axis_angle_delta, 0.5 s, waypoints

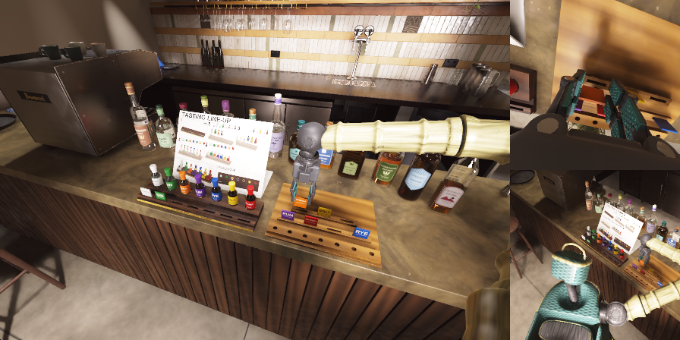R 644 -342 84, -1 0 -100, -57 -82 0, 43. Base. Head -16 36. Camera 134 -26 617, 78 -22 -59, -27 -96 0

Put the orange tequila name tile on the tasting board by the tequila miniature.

position: -1.3 11.4 2.6; rotation: -0.94 -0.33 0.13 0.2; gripper: 3.2
base: 0.0 0.0 0.0
